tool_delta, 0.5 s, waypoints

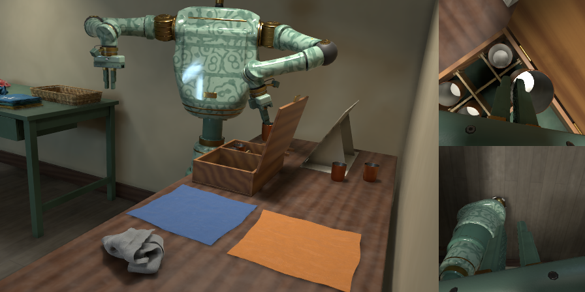R -426 216 1523, 1 100 1, -99 1 17, 16. L 207 312 1452, 34 93 10, 27 0 -96, 6. Base. Camera 516, 2 28 96, 100 -7 0

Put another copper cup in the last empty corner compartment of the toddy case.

L470504570500499500499 B500500500
